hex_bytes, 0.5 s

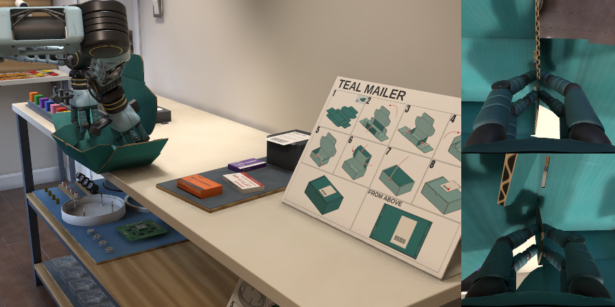R -249 406 1452, 25 90 36, -67 -11 74, 0, tips 18 -5 131, 19 9 131, -19 7 130, -19 -6 128. L -417 406 1616, 1 100 1, -59 0 81, 0, tips 18 6 131, 19 -7 130, -19 -6 130, -19 7 130. Base. Camera 1275, 0 28 96, 100 1 0

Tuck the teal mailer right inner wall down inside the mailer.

7AF7F96C77E9817812F9A7FE74084680090386E8008F58608007238537FB801803800800800FFF800800800800800800800800800800800800800800800
